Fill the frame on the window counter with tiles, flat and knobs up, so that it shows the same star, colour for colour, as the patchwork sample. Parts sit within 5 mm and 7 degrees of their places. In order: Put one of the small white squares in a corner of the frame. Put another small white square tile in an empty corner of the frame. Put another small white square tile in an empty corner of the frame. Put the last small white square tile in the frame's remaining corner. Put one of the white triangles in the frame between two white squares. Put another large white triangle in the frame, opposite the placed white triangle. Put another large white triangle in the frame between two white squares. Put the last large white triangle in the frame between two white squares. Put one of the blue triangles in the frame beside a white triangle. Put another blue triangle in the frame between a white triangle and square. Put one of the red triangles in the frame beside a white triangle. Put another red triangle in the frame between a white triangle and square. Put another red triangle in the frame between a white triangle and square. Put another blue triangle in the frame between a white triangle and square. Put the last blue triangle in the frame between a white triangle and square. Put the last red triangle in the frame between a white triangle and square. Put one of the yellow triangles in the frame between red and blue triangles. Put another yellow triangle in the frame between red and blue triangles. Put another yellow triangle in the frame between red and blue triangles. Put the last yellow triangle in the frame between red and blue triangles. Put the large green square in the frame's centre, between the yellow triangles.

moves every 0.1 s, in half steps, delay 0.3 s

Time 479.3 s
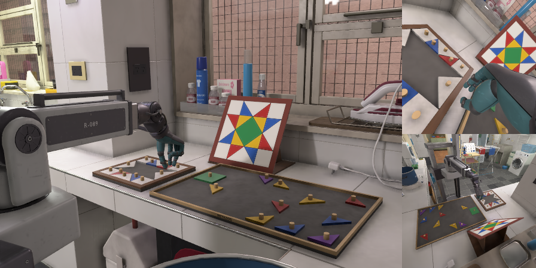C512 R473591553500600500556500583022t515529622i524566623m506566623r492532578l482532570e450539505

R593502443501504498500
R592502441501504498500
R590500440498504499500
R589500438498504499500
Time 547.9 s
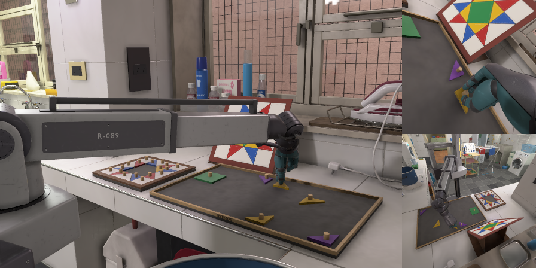C512 R561600532500600500520500598010t515535622i524559622m507561623r491531578l482532570e538547494

Rt501504498i499500500m500499499r500500499
Rt501505498r500499496l501499498
Rt501507498i500498499m499499498l501499496
Rm499497499r500499496
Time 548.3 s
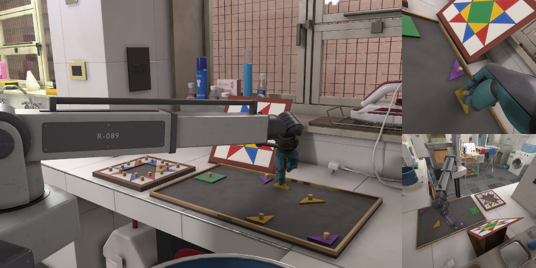C512 R561600532500600500520500598007t515535622i524558622m507557623r491531578l482532570e538547494

Rt500505499i499497499r500499496l501500497
Rt500504499r500499496l501500498
R500498500
R500484500
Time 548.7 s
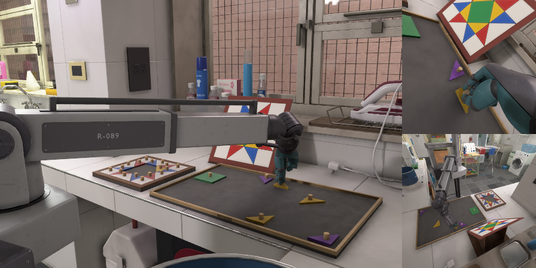C512 R561600532500600500520500598005t515537622i524558622m506557623r491530574l482531566e538547494

R499468502
R495458503
R488460505r500500498l501500500
R474472511
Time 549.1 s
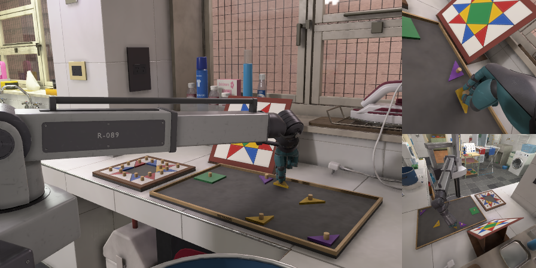C512 R561597532500600500520500598006t515537622i524558622m506557623r491530572l482531564e538544494

R455482517
R434492523
R420498529
R408500532
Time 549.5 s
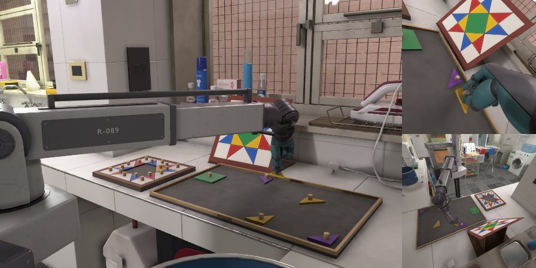C512 R555590534500600500520500598006t515537622i524558622m506557623r492530571l483531564e532538495

R401500534499498502500t499504498r500500498
R401500536
R401502536
R401500536
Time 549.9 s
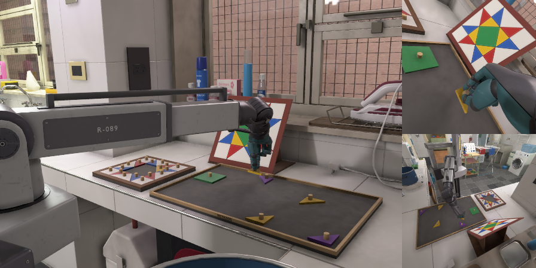C512 R535590541500600500519500598006t515537622i524558622m506557623r492530571l483531564e513538500

R399500535
R401500536500498500500
R401500536
R401500536
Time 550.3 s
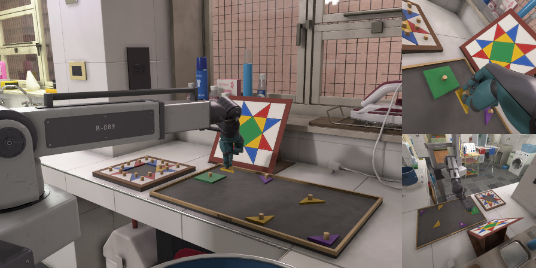C512 R513590549500600499519501598006t514537622i523558622m506557623r492530571l483531563e493538505

R401500536
R401500536
R401500534
R401500534501498503500
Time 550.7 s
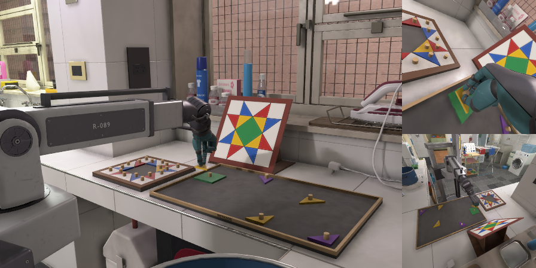C512 R490590557501600499518501598006t514537622i523558622m506557623r492530571l483531563e473538511

R401500536
R401502536
R401500536
R401500534
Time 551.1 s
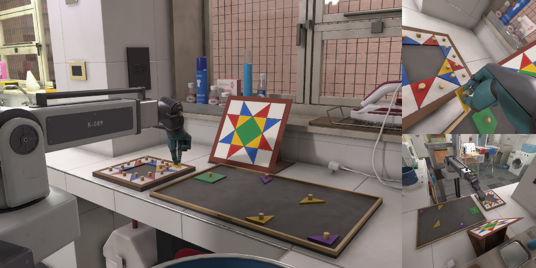C512 R468590565500600500518500598006t514537622i523558622m506557623r492530571l483531563e454538516

R404500533500498500500
R408504532
R418510529
R434514523
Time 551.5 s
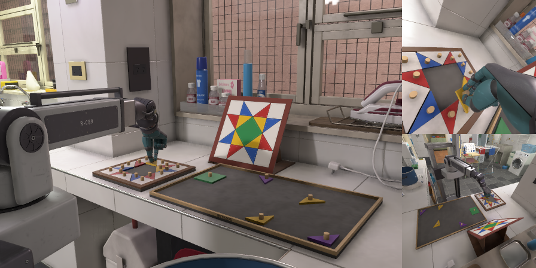C512 R445590572501600499517500598006t514537622i523558622m506557623r492530571l483531563e435538522

R450514518
R467512513
R481510509
hold
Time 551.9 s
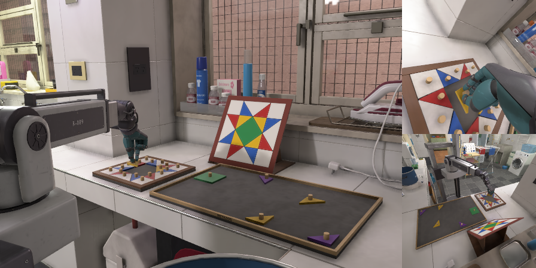C512 R429592578501600500517500599006t514537622i523558622m506557623r492530571l483531563e423540526

R499500502
hold
hold
hold
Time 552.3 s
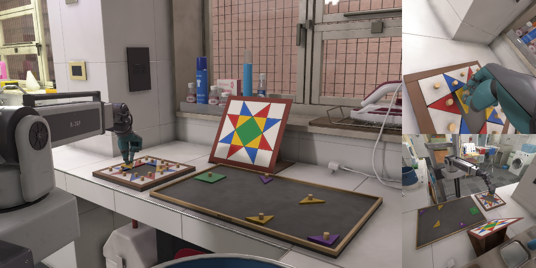C512 R426594579500600500517500599006t514537622i523558622m506557623r492530571l483531563e420541527

hold
R504500499
hold
R504500499
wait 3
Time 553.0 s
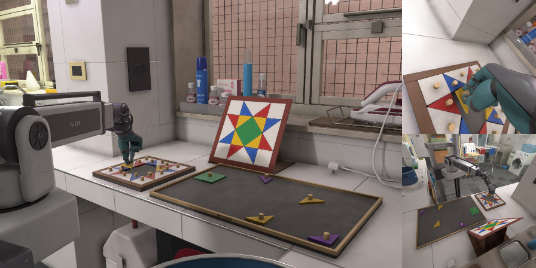C512 R427594579500600500517500599006t514537622i523558622m506557623r492530571l483531563e421541527

R501510503
R503518505500502500500
R503518503
R502516501
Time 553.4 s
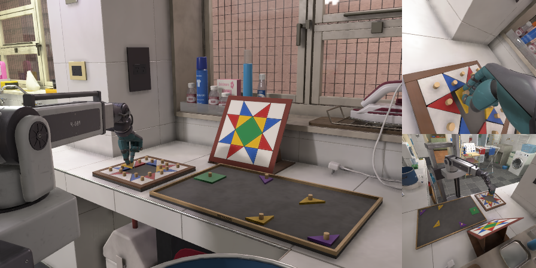C512 R427594579500600500517500599006t514537622i523558622m506557623r492530571l483531563e421542527

R503514499
R502512501
R500510500
R498506499
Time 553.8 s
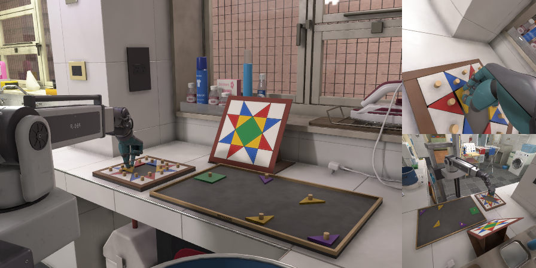C512 R427598579500600500518500598006t514537622i523558622m506557623r492530571l483531563e421545527

R498504499
Rt500503500r500500499
Rt500501500i500499500m500499500
Rt500500499i500501500m500501500r499500500
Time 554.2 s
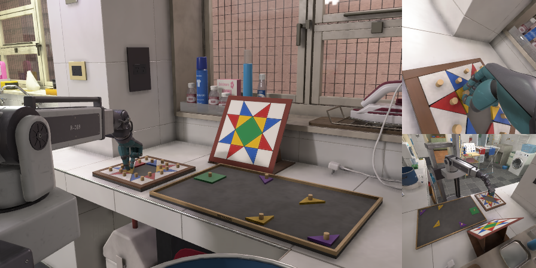C512 R426600579500600500518500598006t514537622i523558622m506557623r492530571l483531563e420546527

R502502501t500499499r499500500
Ri500501500m500501500r500500499
R502500501t500499500i500502500m500502500r500500499
Rt500497500i500503500m500504500
Rt500496500i500503500
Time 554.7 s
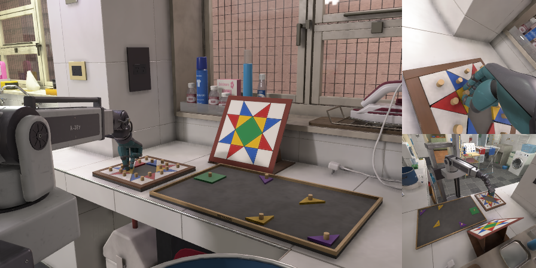C512 R426600579500600500518500598008t514535621i524559622m506558623r491530572l483531563e420546527

Rt501496501i500504501m500505500r500501502l500500502
Ri500504501r500501503
Rr500501503l500501504
Rr500501503l500502504
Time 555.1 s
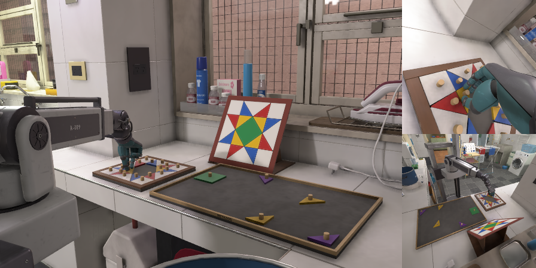C512 R426600579500600500518500598016t514532622i524563622m506563623r492530572l482531564e420546527

Ri500499500r500501503l500501502
Ri500499500l500501502
Rl500500503
R502498501t500499500i500501500m500501500
R502486501
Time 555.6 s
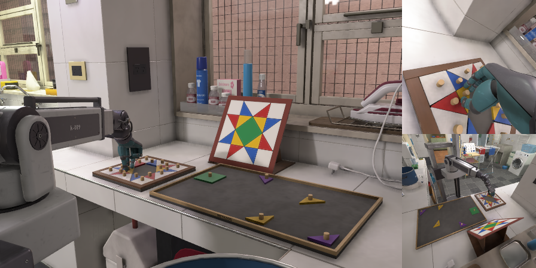C512 R426600579500600500518500598019t515530622i524565623m506565623r492532577l482532569e420546527

R502472501
R507466498i500501500
R514466494
R528476486
R545486478
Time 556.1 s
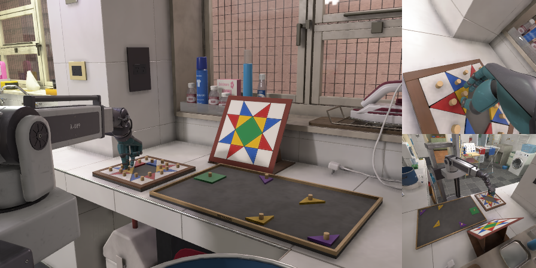C512 R426596579500600500518500598021t515529622i524566623m506566623r492532578l482532570e420542527

R563494467500498500500
R578498457500496500500
R588500448
R591502443500498500500
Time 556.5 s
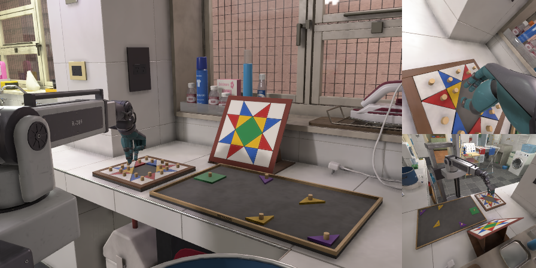C512 R434591575500600500518500598022t515529622i524566623m506566623r492532578l482532570e428539523

R592502441500496500500
R593500439
R589500436498498499500
R588500433498496499500
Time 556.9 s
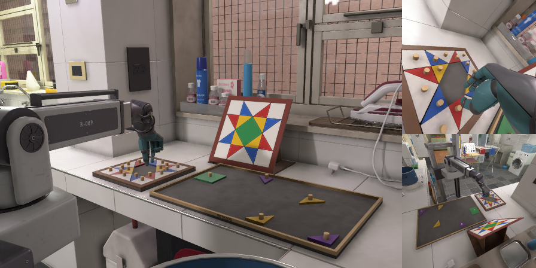C512 R453591563500600501515499599022t515529622i524566623m506566623r492532578l482532570e444539511

R587502431
R585502430498498499500
R581500429498496499500
R580500426
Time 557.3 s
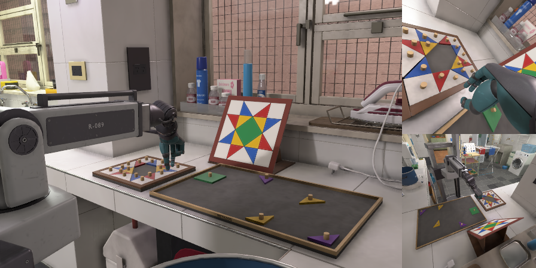C512 R472591548500600501512499599022t515529622i524566623m506566623r492532578l482532570e460539499

R578500424498498499500
R577500421498498499500
R573502420498498499500
R571502420498496499500
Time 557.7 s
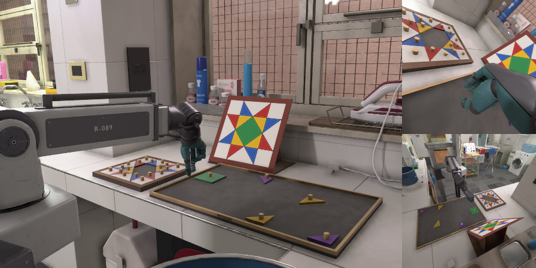C512 R490591532500600501510499599022t515529622i524566623m506566623r492532578l482532570e475539486

R570500417
R568500417498498499500
R567502414498496499500
R563502413
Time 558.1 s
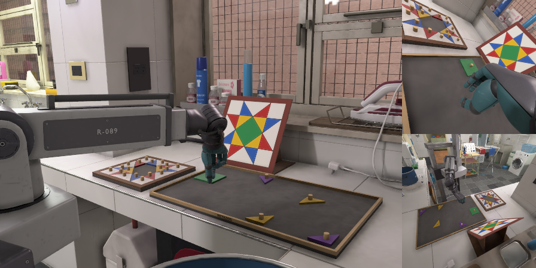C512 R506591513500600501507499600022t515529622i524566623m506566623r492532578l482532570e489539471

R562500410498498499500
R559500412498498499500
R554506416497498501500
R545512424496496501500
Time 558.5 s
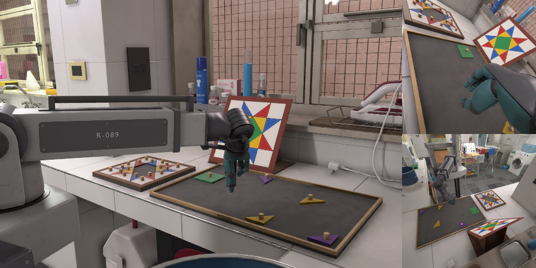C512 R521591494500600501505499600022t515529622i524566623m506566623r492532578l482532570e501539455

R536518438
R528518452
R518516468
R510512482
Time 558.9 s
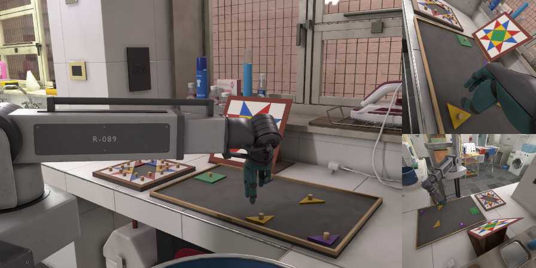C512 R531593475500600501503499600022t515529622i524566623m506566623r492532578l482532570e511541442

R504506493
R503502499500500500500
hold
hold
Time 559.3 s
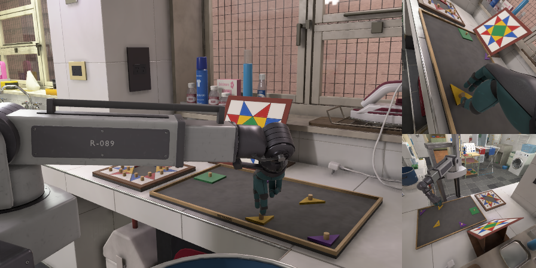C512 R535596468500600500503500600022t515529622i524566623m506566623r492532578l482532570e514543437

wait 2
R499500504
hold
R499500504
hold
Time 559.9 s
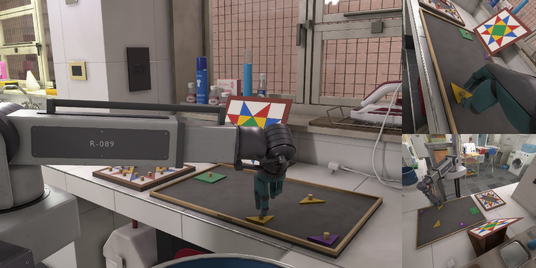C512 R535596468500600500503500600022t515529622i524566623m506566623r492532578l482532570e514543437

hold
hold
R501510503
R501520504t500503500m500498500
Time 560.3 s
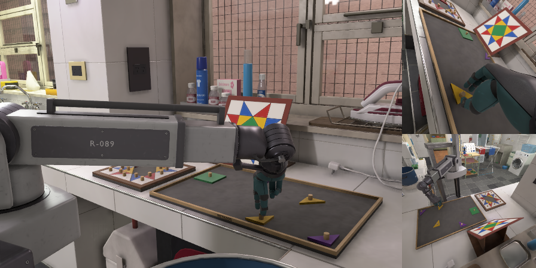C512 R535596469500600500503500600022t515529622i524566623m506566623r492532578l482532570e514543438

R501520504t500506500i500497500m500495500
R501516503t500506500m500495500
Rt500505500i500496500m500495500
R499502502t500504500i500496500m500495500
